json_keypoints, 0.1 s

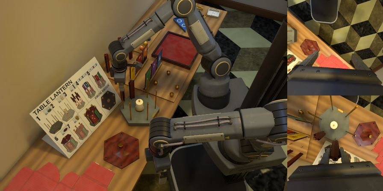R 499 -242 1023, -1 0 -100, 20 98 0, 31. L 435 222 1124, 0 0 -100, 0 100 0, 110. Base. Camera 556 573 1987, -12 -60 -79, -98 20 0
{"right": {"points": [500.1, -241.5, 1142.9, 494.2, -266.7, 1023.0, 504.5, -216.5, 1022.8]}, "left": {"points": [435.3, 222.1, 1243.6, 435.0, 287.1, 1123.6, 435.0, 157.1, 1123.7]}, "base": [0.0, 0.0, 0.000]}

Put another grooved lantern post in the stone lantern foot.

{"right": {"points": [499.7, -241.1, 1099.6, 497.1, -251.5, 979.6, 501.3, -230.9, 979.6]}, "base": [0.0, 0.1, 0.001]}
